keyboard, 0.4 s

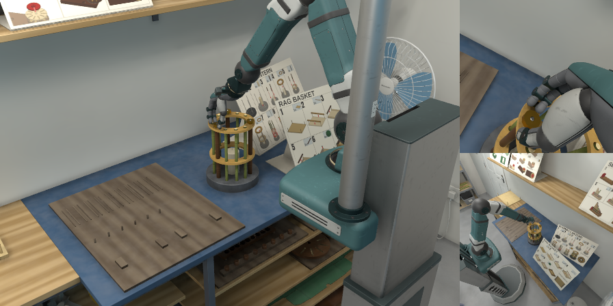R -56 665 1415, -16 98 -8, -47 -1 88, 32, tips 15 23 124, 24 71 125, 6 71 125. Base. Camera 1764, -1 48 88, 100 2 0

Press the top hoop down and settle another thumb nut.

> d1 i5 q10 l6
